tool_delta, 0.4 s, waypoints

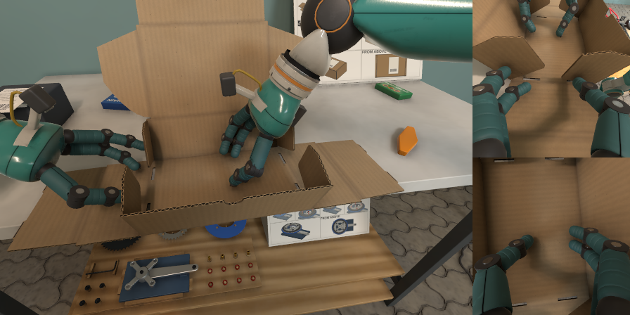R -4 242 288, -48 88 0, -14 -8 99, 51, tips 0 -35 145, 12 33 146, -12 34 147. L -159 229 243, 83 54 15, 18 -1 -98, 74, tips 0 40 146, 12 -65 149, -12 -37 147. Base. Head -8 39. Camera 1045, 0 63 78, 100 0 0

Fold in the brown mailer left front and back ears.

R493497512499499499506t500495502i500500500m500502500 L502500505499500500482t500492498i500516500m500503500 B500500500
